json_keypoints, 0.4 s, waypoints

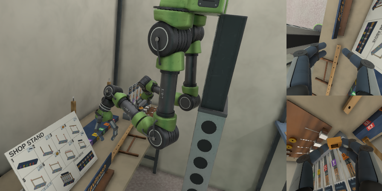R 375 -399 140, 39 -13 -91, 66 73 18, 27, tips 0 -22 144, 12 24 146, -12 20 146. L 350 144 179, -32 15 -93, 93 23 -28, 40, tips 0 29 146, 12 -28 147, -12 -28 146. Base. Camera -105 1002 794, 30 -89 -36, -93 -35 10
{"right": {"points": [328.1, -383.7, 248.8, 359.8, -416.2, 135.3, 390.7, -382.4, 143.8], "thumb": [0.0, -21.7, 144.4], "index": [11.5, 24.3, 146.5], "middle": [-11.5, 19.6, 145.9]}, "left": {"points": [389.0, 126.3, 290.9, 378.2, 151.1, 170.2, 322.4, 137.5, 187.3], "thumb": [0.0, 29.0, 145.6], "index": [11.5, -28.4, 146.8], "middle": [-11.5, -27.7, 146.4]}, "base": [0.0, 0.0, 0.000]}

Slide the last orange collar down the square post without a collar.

{"right": {"points": [373.8, -327.8, 286.0, 428.4, -327.1, 177.9, 435.4, -297.0, 186.4], "thumb": [0.0, -13.2, 141.8], "index": [11.5, 13.3, 143.5], "middle": [-11.5, 14.6, 144.9]}, "left": {"points": [389.1, 126.1, 290.9, 378.2, 150.9, 170.2, 322.6, 137.3, 187.2], "thumb": [0.0, 28.8, 145.5], "index": [11.5, -28.6, 146.8], "middle": [-11.5, -27.4, 146.3]}, "base": [0.0, 0.1, 0.000]}
